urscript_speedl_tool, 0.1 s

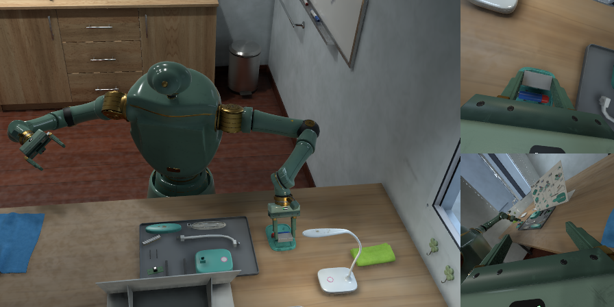R -633 1301 1527, 78 7 -62, -59 40 -70, 110. L 269 1440 1286, 9 86 -51, -99 1 -16, 55. Base. Camera 1494, 3 63 77, 100 -5 0

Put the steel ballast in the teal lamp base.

speedl(in_tool([0.000, 0.000, 0.000, 0.00, 0.00, 0.00]), a=5) # right
rq_move(0) # right
speedl(in_tool([-0.058, 0.014, 0.073, -0.02, -0.06, -0.11]), a=5) # left
rq_move(159) # left
set_base([0.000, 0.000, 0.00])
